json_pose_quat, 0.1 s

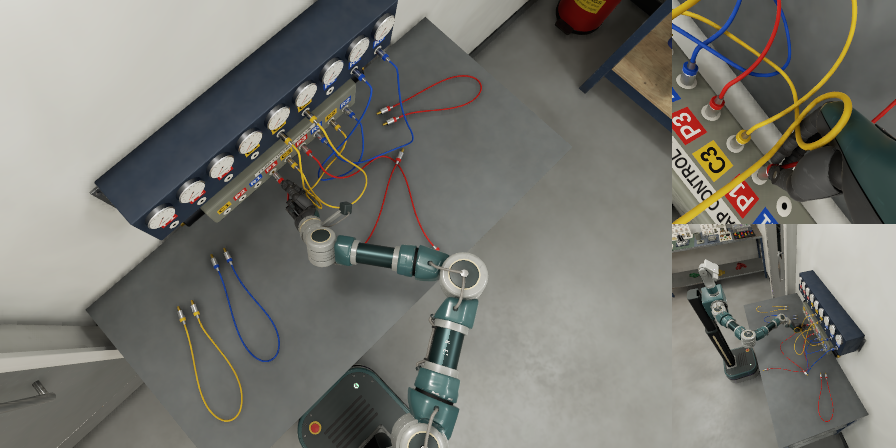R 682 -364 166, 100 -2 -1, -1 -37 -93, 0, tips 16 39 124, 21 54 125, 4 54 125, -11 40 67, -22 39 60. Base. Camera 327 -201 1322, 16 -15 -97, -69 -72 0
{"arm": {"position": [0.682, -0.364, 0.166], "rotation": [0.390, -0.584, 0.402, -0.588], "gripper": 0.000, "thumb": [0.016, 0.039, 0.124], "index": [0.021, 0.054, 0.125], "middle": [0.004, 0.054, 0.125], "ring": [-0.011, 0.040, 0.067], "little": [-0.022, 0.039, 0.060]}, "base": [0.000, 0.000, 0.000]}

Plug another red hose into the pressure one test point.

{"arm": {"position": [0.682, -0.365, 0.166], "middle": [0.005, 0.051, 0.124], "little": [-0.022, 0.039, 0.059]}}
